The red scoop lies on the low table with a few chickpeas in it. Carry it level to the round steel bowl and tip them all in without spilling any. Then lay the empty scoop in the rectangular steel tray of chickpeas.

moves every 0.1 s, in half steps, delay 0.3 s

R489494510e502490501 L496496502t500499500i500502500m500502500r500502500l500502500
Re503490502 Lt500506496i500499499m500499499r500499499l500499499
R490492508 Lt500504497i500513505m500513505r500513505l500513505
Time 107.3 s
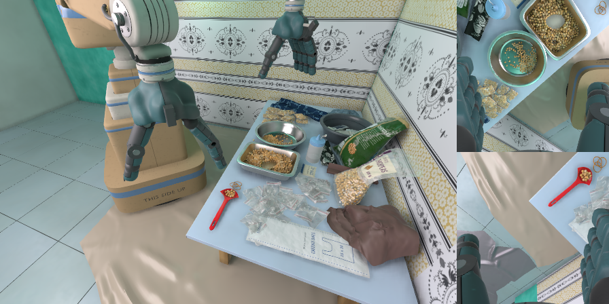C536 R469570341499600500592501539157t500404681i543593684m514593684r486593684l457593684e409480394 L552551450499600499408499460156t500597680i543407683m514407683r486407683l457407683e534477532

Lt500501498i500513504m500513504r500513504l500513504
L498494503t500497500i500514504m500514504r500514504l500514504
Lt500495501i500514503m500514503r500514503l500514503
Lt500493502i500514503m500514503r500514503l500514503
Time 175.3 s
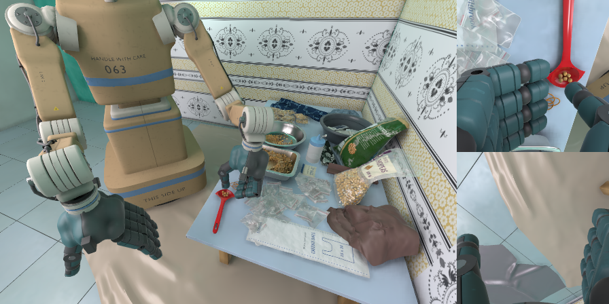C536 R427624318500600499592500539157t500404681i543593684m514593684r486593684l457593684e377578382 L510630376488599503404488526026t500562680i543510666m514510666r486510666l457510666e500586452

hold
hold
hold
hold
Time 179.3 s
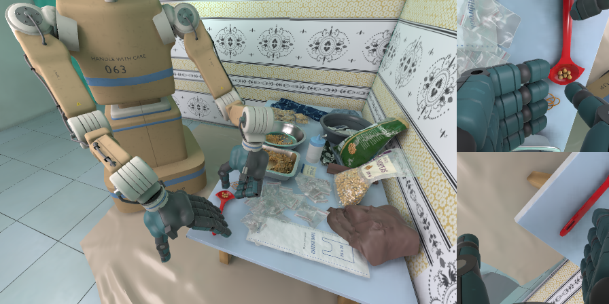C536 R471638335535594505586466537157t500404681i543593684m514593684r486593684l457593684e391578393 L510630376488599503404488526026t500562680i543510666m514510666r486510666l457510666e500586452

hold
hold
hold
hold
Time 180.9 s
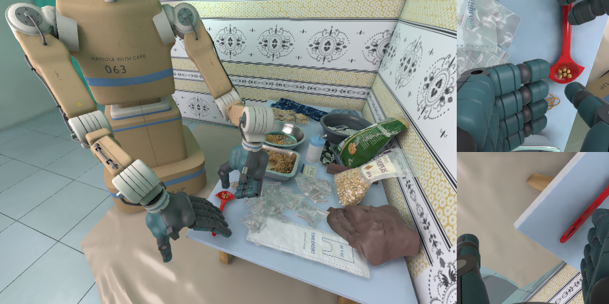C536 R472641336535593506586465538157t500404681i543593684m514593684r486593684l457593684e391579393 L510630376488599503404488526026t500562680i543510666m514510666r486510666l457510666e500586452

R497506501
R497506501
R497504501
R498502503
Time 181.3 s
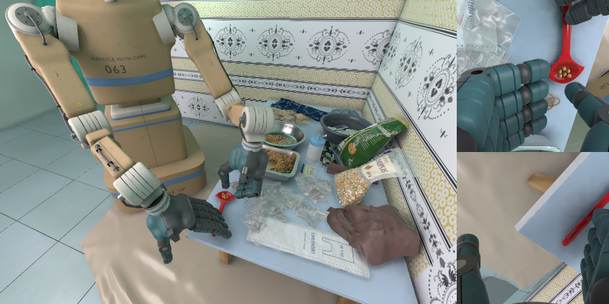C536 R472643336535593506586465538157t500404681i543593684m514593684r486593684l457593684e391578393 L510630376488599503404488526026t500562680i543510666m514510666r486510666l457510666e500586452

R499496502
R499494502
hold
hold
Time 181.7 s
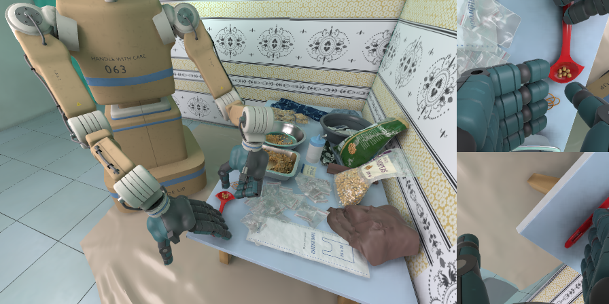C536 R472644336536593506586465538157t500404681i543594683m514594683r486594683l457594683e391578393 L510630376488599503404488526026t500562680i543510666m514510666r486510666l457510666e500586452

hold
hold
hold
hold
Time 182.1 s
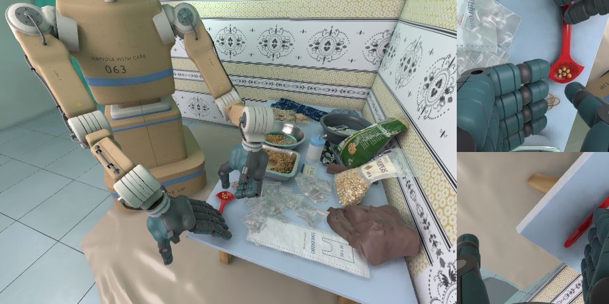C536 R472644336535593506586465538157t500404681i543594683m514594683r486594683l457594683e391578393 L510630376488599503404488526026t500562680i543510666m514510666r486510666l457510666e500586452

R498498503
R498500503
R499502502
R497502501i500499500
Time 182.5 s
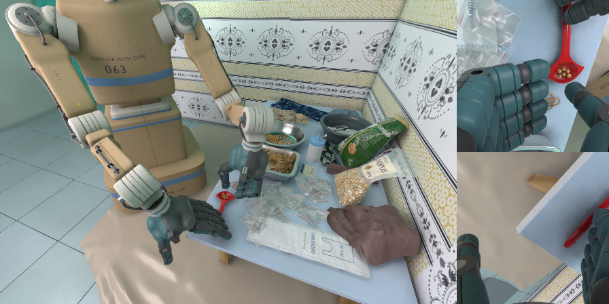C536 R472644336535593506586465538157t500404681i543594683m514594683r486594683l457594683e391578393 L510630376488599503404488526026t500562680i543510666m514510666r486510666l457510666e500586452

hold
hold
R499502502
Ri500498501
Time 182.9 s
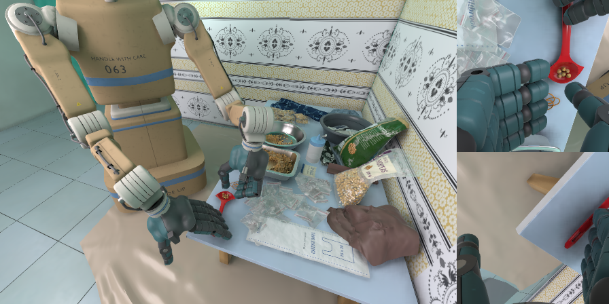C536 R472644336536593507586465538157t500404681i543594683m514594683r486594683l457594683e391578393 L510630376488599503404488526026t500562680i543510666m514510666r486510666l457510666e500586452

hold
hold
hold
hold
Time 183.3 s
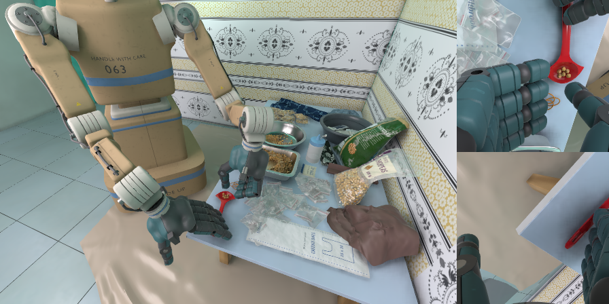C536 R472644336536593507585464538157t500404681i543594683m514594683r486594683l457594683e391578393 L510630376488599503404488526026t500562680i543510666m514510666r486510666l457510666e500586452

R498502503498502503500i500497501
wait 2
L502498497499500497500
Ri500496502 L505502492499498494500
L508510488498498492500
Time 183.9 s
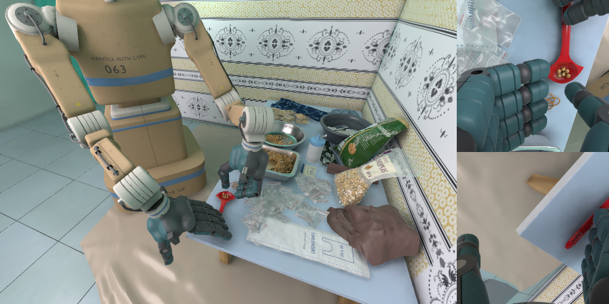C536 R472644336536593507586464537157t500404681i543594683m514594683r486594683l457594683e391578393 L510630376488599503404488526026t500562680i543510666m514510666r486510666l457510666e500586452

L510518488498498489500
L506518490498498492500
L500512496499498494500
Ri500495502 L500504500
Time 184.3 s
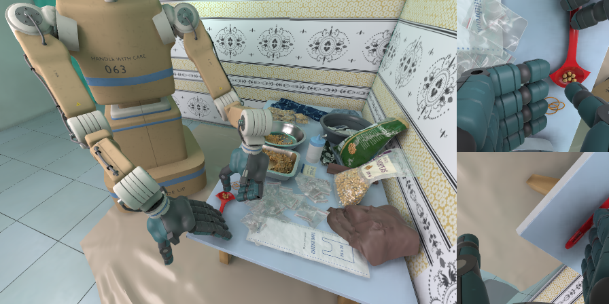C536 R472644336536593507586464537157t500404681i543594683m514594683r486594683l457594683e391578393 L512633373494600501403494525026t500562680i543510666m514510666r486510666l457510666e498586451

L499498502499500497500
L499496502
hold
hold
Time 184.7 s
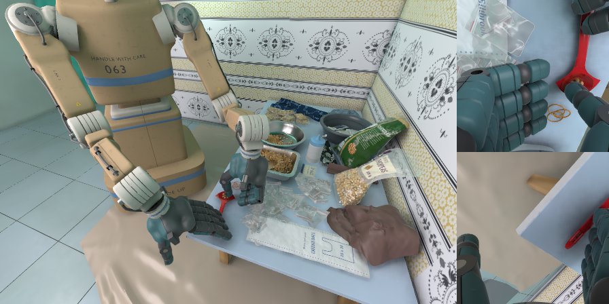C536 R472644336536593507586464537157t500404681i543594683m514594683r486594683l457594683e391578392 L513635372496600501403496524026t500562680i543510666m514510666r486510666l457510666e496587451

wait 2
Ri500494502
L499500502
L499504502498498499500
L499504502
L500502500
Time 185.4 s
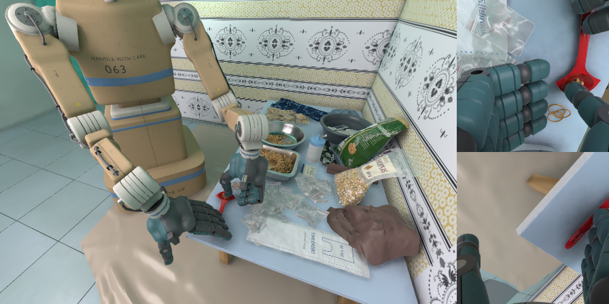C536 R472644336536593507586464537157t500404681i543594683m514594683r486594683l457594683e391578393 L513635372497600501403497524026t500562680i543510666m514510666r486510666l457510666e496587451

L498502499
L498502499
L499496502
R497502501
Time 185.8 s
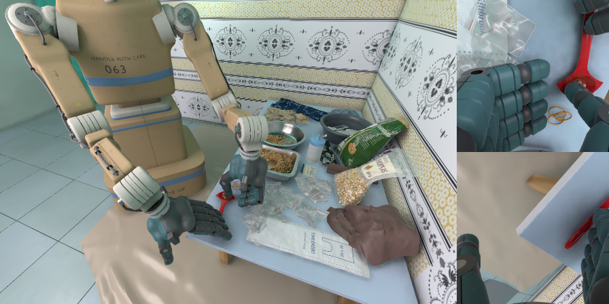C536 R472644336536593507586464537157t500404681i543594683m514594683r486594683l457594683e391578393 L512637372497600500403497523026t500562680i543510666m514510666r486510666l457510666e496588451

Lt500500501
Ri500494503
hold
Ri500493503
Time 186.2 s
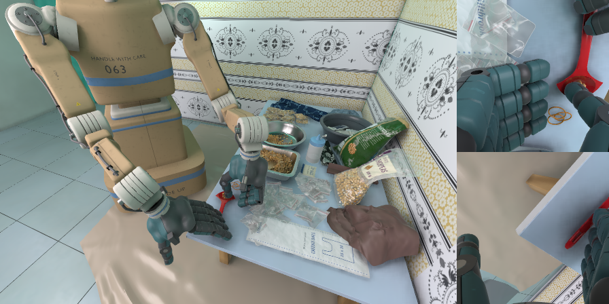C536 R472644336536593507586464537157t500404681i543594683m514594683r486594683l457594683e391578392 L512637372497600500403497523026t500562680i543510666m514510666r486510666l457510666e496588451

hold
Lt500500499
Lt500501499
Lt500502499
Lt500501499
Ri500492503
hold
Lt500499500
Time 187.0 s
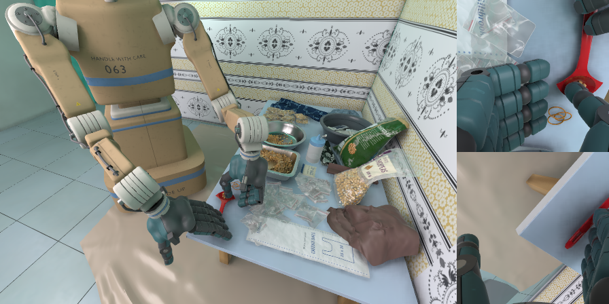C536 R472644336536593507586464537157t500404681i543594683m514594683r486594683l457594683e391578392 L512637372497600500403497523027t500562680i543510666m514510666r486510666l457510666e496588452

Lt500498501
Lt500497501
hold
Ri500492503 Lt500498501
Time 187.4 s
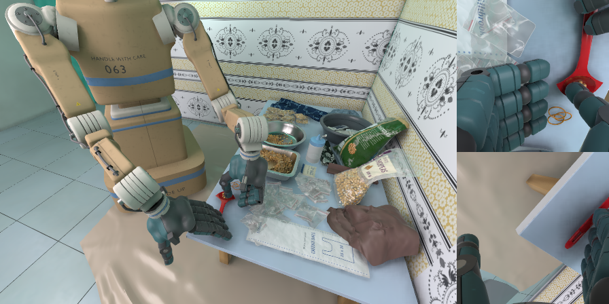C536 R472644336536593507586464537157t500404681i543594683m514594683r486594683l457594683e391578392 L512637373497600500403497523027t500562680i543510666m514510666r486510666l457510666e495588452

L497496501500502500500t500499501
L494496501
L493496503t500500501
L493496503501500498500t500501500
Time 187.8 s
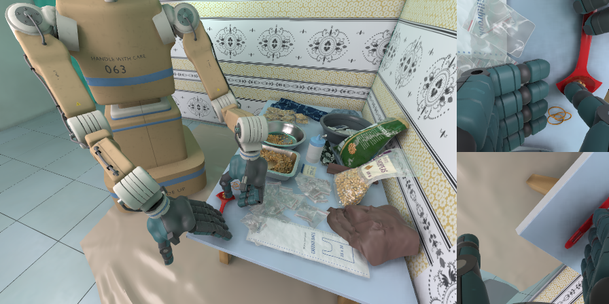C536 R472644336536593507586464537157t500404681i543594683m514594683r486594683l457594683e391578392 L512637372497600500403497523025t500561681i543510666m514510666r486510666l457510666e495588451

L493496503t500502499
L493498503
L494498501t500501499
Ri500491503
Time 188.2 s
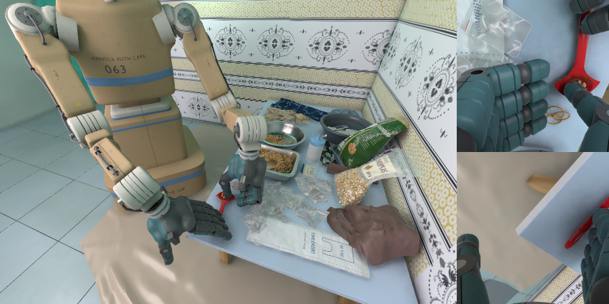C536 R472644336536593507586464537157t500404681i543594683m514594683r486594683l457594683e391578392 L511636373497600501403497524025t500561681i543510666m514510666r486510666l457510666e494588451

L497496501
hold
L499496502
hold
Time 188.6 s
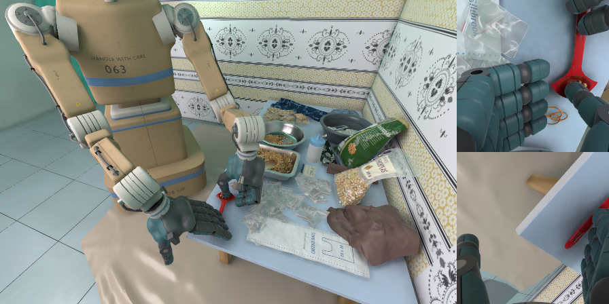C536 R472644336536593507586464537157t500404681i543593683m514593683r486593683l457593683e391578392 L510637373497600501403497524026t500562680i543510666m514510666r486510666l457510666e494589451

hold
hold
hold
hold
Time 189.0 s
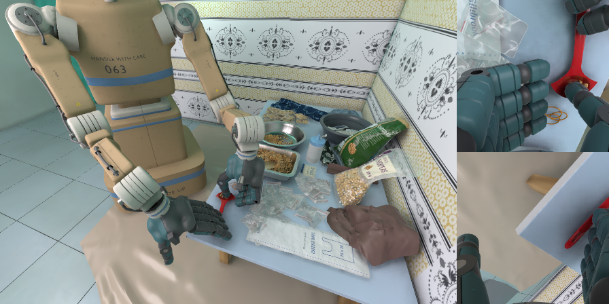C536 R472644336536593507586464537157t500404681i543593683m514593683r486593683l457593683e391578392 L510636373497600501403497524026t500562680i543510666m514510666r486510666l457510666e494589452

hold
hold
hold
hold
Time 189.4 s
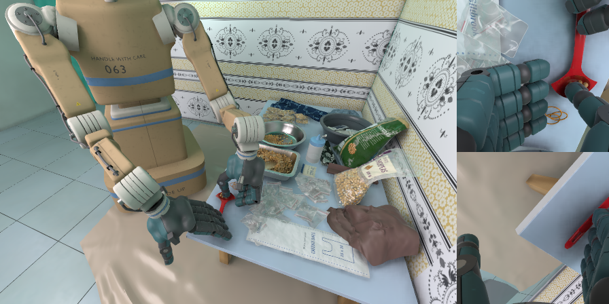C536 R472644336536593507586464537157t500404681i543593683m514593683r486593683l457593683e391578392 L510636373497600501403497524026t500562680i543510666m514510666r486510666l457510666e494589452

hold
hold
hold
hold
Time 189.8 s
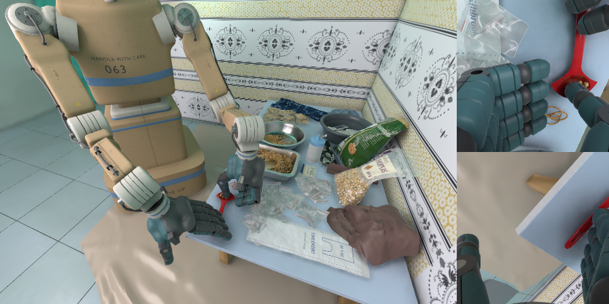C536 R472644336536593507586464537157t500404681i543593683m514593683r486593683l457593683e391578392 L510636373497600501403497524026t500562680i543510666m514510666r486510666l457510666e494589452

L499492502
L499488502
L499480502
L499474502
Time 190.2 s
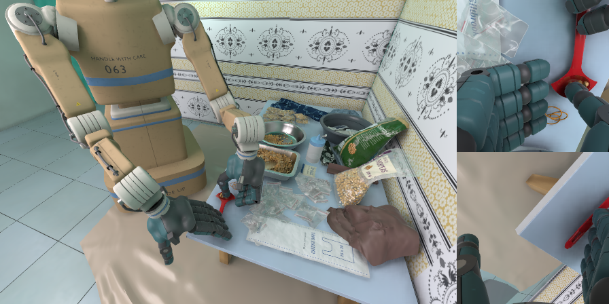C536 R472644336536593507586464537157t500404681i543593683m514593683r486593683l457593683e391578392 L510636373497600501403497524026t500562680i543510666m514510666r486510666l457510666e494589452

L498472503
L498474506
L498480506
Ri500492503 L498486506
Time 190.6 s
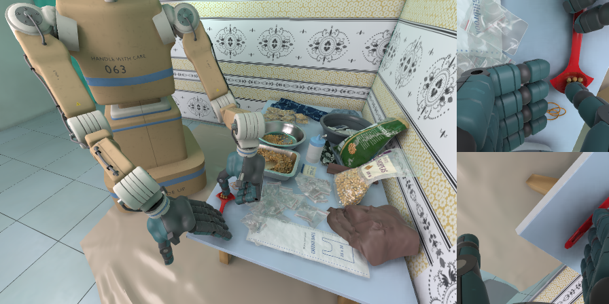C536 R472644336536593507586464537157t500404681i543593683m514593683r486593683l457593683e391578392 L510633373497600501403497524026t500562680i543510666m514510666r486510666l457510666e495588451

hold
hold
hold
L502500501500498500500
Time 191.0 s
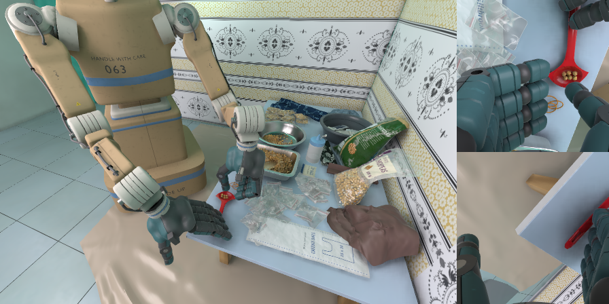C536 R472644336536593507586464537157t500404681i543593683m514593683r486593683l457593683e391578392 L510629375497600501403497524026t500562680i543510666m514510666r486510666l457510666e496588452

L504506500500494500500
L506516502500488500500
L508522503499486502500
L506520502499488502500
L503512502500490500500
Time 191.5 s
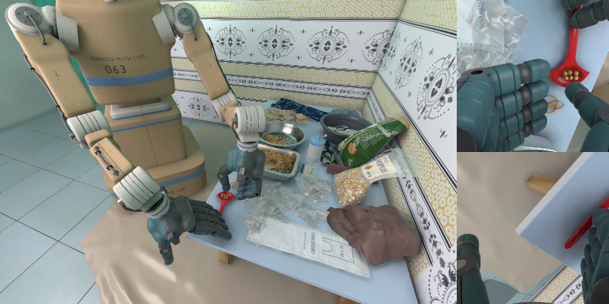C536 R472644336536593507586464537157t500404681i543593683m514593683r486593683l457593683e391578392 L511631374497600501402497521026t500562680i543510666m514510666r486510666l457510666e496588452

hold
hold
hold
L498498499
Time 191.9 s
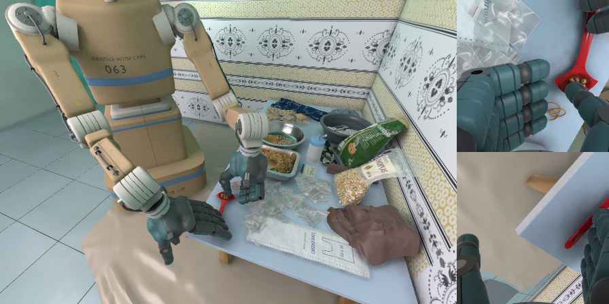C536 R472644336536593507586464537157t500404681i543593683m514593683r486593683l457593683e391578392 L512635375496600501401496513026t500562680i543510666m514510666r486510666l457510666e496588453

L498500499
L497500501499500497500
L499500502
L499500502
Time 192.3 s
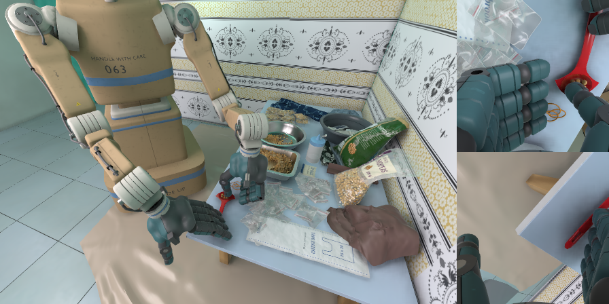C536 R472644336536593507586464537157t500404681i543593683m514593683r486593683l457593683e391578392 L512636374496600501401496513026t500562680i543510666m514510666r486510666l457510666e496588453

L500500500
L499500502
Lt500499500
hold
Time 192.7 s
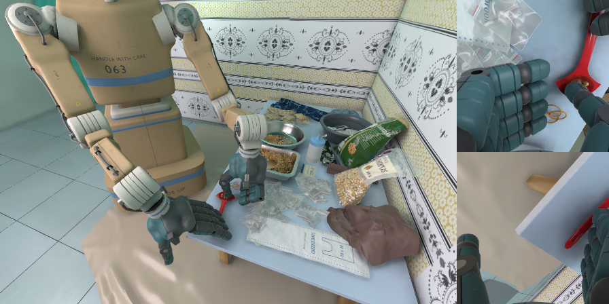C536 R472644336536593507586464537157t500404681i543593683m514593683r486593683l457593683e391578392 L512637374497600500401497513026t500562680i543510666m514510666r486510666l457510666e496589453

L499498502500500500500t500499501
Lt500498501
hold
L496498502500500500500
L494498501
L493498503
L493496503t500501500
L492496502t500502499
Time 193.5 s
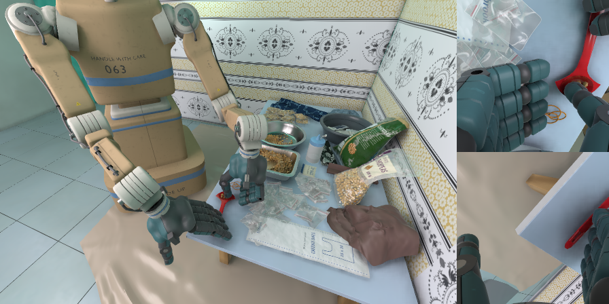C536 R472644336536593507586464537157t500404681i543593683m514593683r486593683l457593683e391578392 L512637375496600500401496512025t500561681i543510666m514510666r486510666l457510666e496589453

L492498502
L494496501
L497496501
L497496501
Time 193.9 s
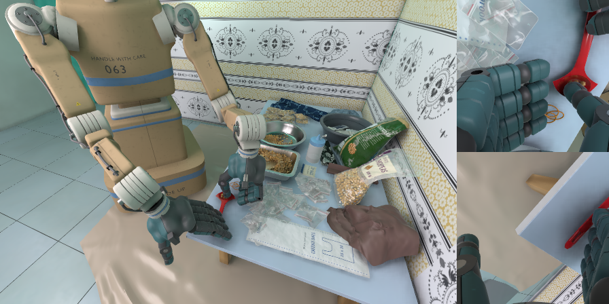C536 R472644336536593507586464537157t500404681i543593683m514593683r486593683l457593683e391578392 L511637375496600500401496512025t500561681i543510666m514510666r486510666l457510666e495589454

hold
hold
hold
hold
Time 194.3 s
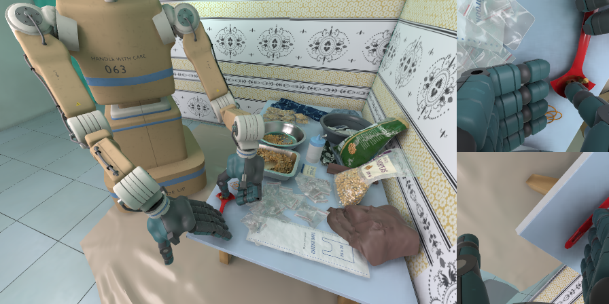C536 R472644336536593507586464537157t500404681i543593683m514593683r486593683l457593683e391578392 L510637375496600500401496512026t500562680i543510666m514510666r486510666l457510666e494589454

hold
hold
hold
hold
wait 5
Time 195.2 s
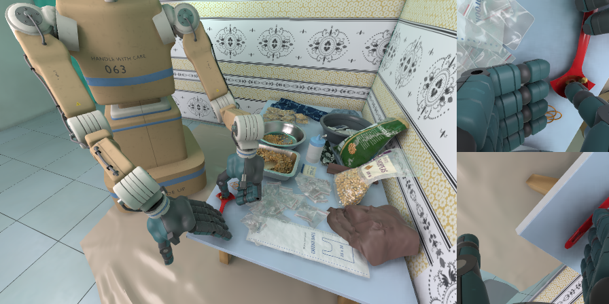C536 R472644336536593507586464537157t500404681i543593683m514593683r486593683l457593683e391578392 L510637375496600500401496512026t500562680i543510666m514510666r486510666l457510666e494589454

hold
L500494500
L499492502
L499490502
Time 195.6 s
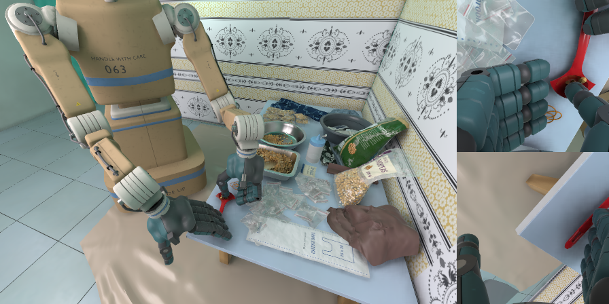C536 R472644336536593507586464537157t500404681i543593683m514593683r486593683l457593683e391578392 L510637375496600500401496512026t500562680i543510666m514510666r486510666l457510666e494589454

L499490502
L498488499
L498486499
L502482501
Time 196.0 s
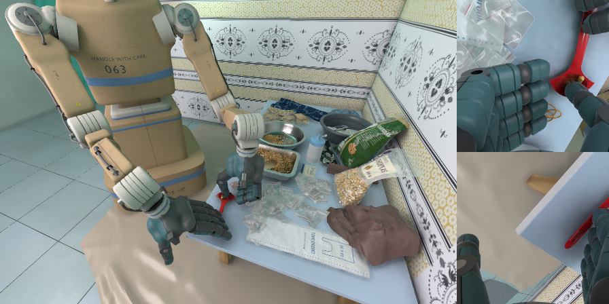C536 R472644336536593507586464537157t500404681i543593683m514593683r486593683l457593683e391578392 L510635375496600500401496512026t500562680i543510666m514510666r486510666l457510666e495589454

L503478502
L507476500
L512478500
L511484502
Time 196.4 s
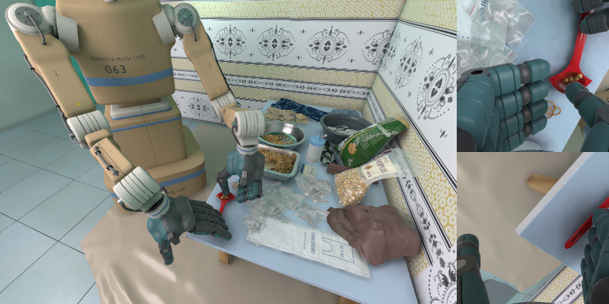C536 R472644336536593507586464537157t500404681i543593683m514593683r486593683l457593683e391578392 L511632375497600500401497512026t500562680i543510666m514510666r486510666l457510666e496588453

L508490503
hold
L500496500
hold
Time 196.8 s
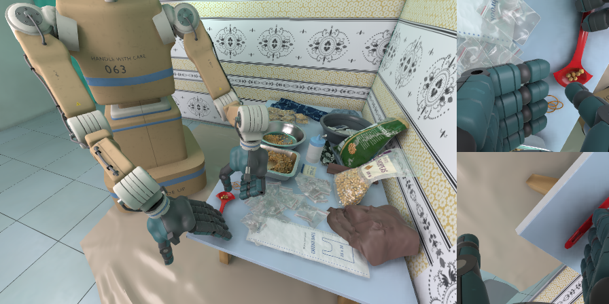C536 R472644336536593507586464537157t500404681i543593683m514593683r486593683l457593683e391578392 L513630375497600500401496512026t500562680i543510666m514510666r486510666l457510666e498587453

hold
hold
hold
hold
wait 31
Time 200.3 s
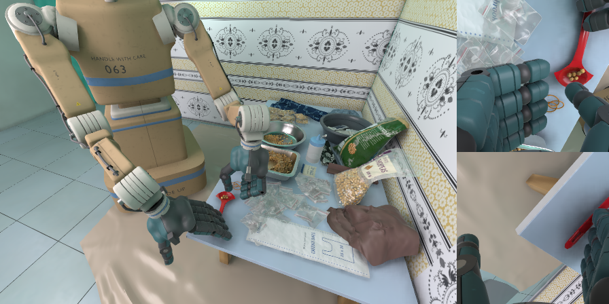C536 R472644336536593507586464537157t500404681i543593683m514593683r486593683l457593683e391578392 L513630375496600500401496512026t500562680i543510666m514510666r486510666l457510666e498587453

hold
hold
hold
hold
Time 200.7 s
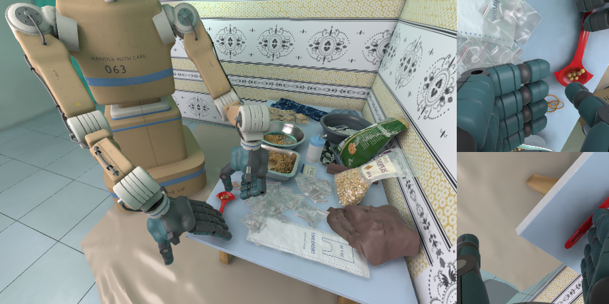C536 R472644336536593507586464537157t500404681i543593683m514593683r486593683l457593683e391578392 L513630375496600500401496512026t500562680i543510666m514510666r486510666l457510666e498587453

hold
hold
hold
hold
hold
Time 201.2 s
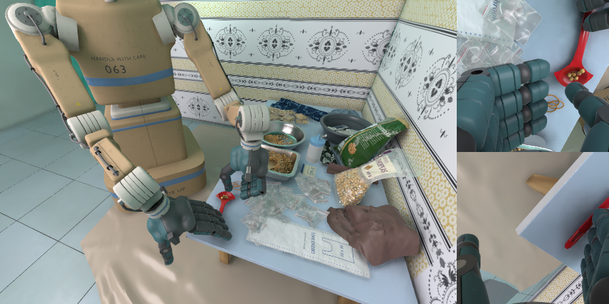C536 R472644336536593507586464537157t500404681i543593683m514593683r486593683l457593683e391578392 L513630375496600500401496512026t500562680i543510666m514510666r486510666l457510666e498587453

hold
L497496498
L493496493
L485496486500502500500
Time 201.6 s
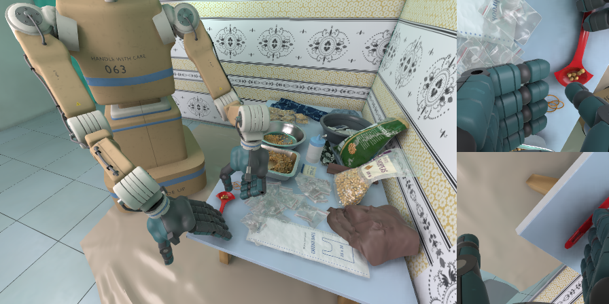C536 R472644336536593507586464537157t500404681i543593683m514593683r486593683l457593683e391578392 L513630375496600500401496512026t500562680i543510666m514510666r486510666l457510666e498587453

L481496481500504500500
L478496479500506500500
L477498476500506500500
L477500476500506500500
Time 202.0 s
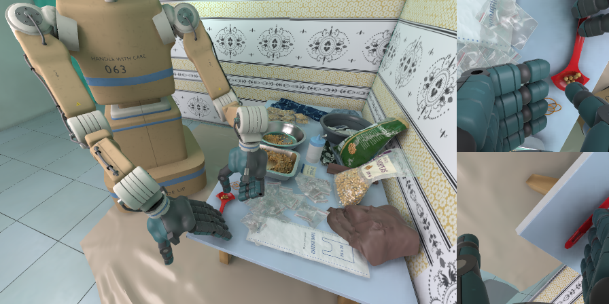C536 R472644336536593507586464537157t500404681i543593683m514593683r486593683l457593683e391578392 L511630372496600501401496514026t500562680i543510666m514510666r486510666l457510666e496587450

L478502479498508499500
L480508483498510499500
L487512487498510499500
L493512493500506500500
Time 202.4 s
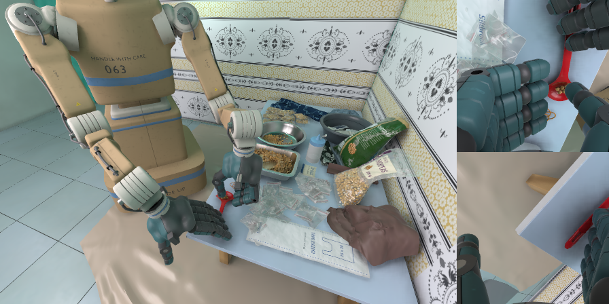C536 R472644336536593507586464537157t500404681i543593683m514593683r486593683l457593683e391578392 L506630367496600501402496519026t500562680i543510666m514510666r486510666l457510666e492586445

L498508499
L500502500
L499500502
hold
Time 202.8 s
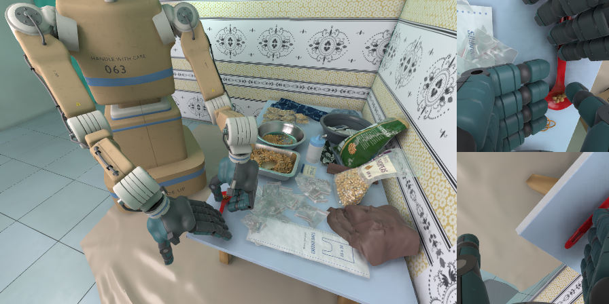C536 R472644336536593507586464537157t500404681i543593683m514593683r486593683l457593683e391578392 L504633365496600501403496524026t500562680i543510666m514510666r486510666l457510666e490586444

hold
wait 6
Ri500492504 L499498502500502500500
L497500501
L497502501
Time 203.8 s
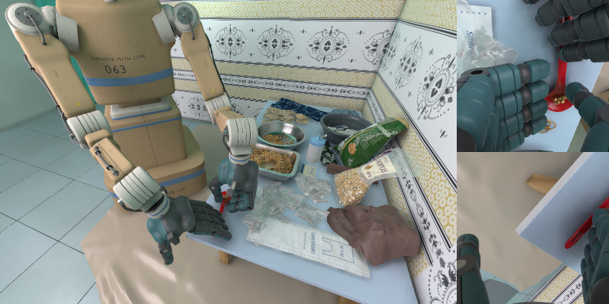C536 R472644336536593507586464537157t500404681i543593683m514593683r486593683l457593683e391578392 L504634365496600501403496524026t500562680i543510666m514510666r486510666l457510666e489587444

L499500502
L501498503
L502496504
L501496506
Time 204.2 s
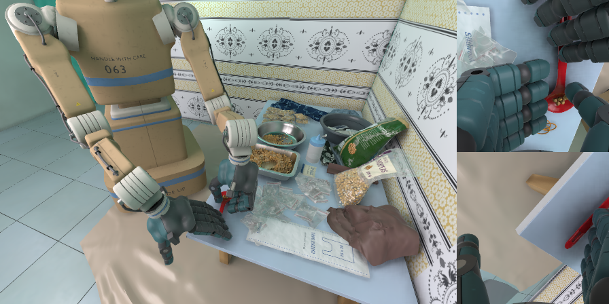C536 R472644336536593507586464537157t500404681i543593684m514593684r486593684l457593684e391578392 L504635365496600501403496525026t500562680i543510666m514510666r486510666l457510666e489587444

L501496506
L502496504
Ri500492503 L502496504
L501496506
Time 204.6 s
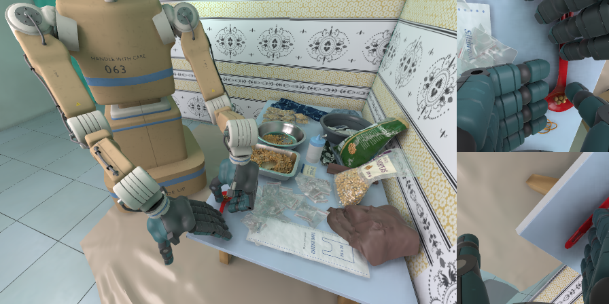C536 R472644336536593507586464537157t500404681i543593684m514593684r486593684l457593684e391578392 L505635366496600501403496525026t500562680i543510666m514510666r486510666l457510666e490587445

L501496506
L503496507
hold
L501496503
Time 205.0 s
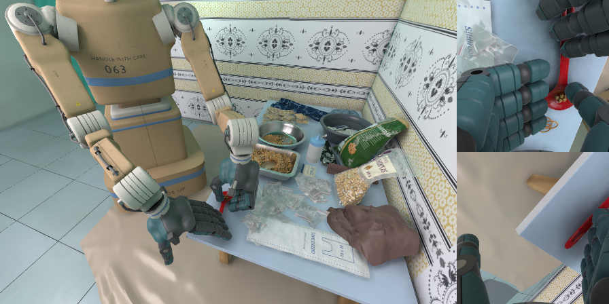C536 R472644336536593507586464537157t500404681i543593684m514593684r486593684l457593684e391578392 L505635367496600501403496525026t500562680i543510666m514510666r486510666l457510666e490587446

hold
L499492502
L499488502
L500480500
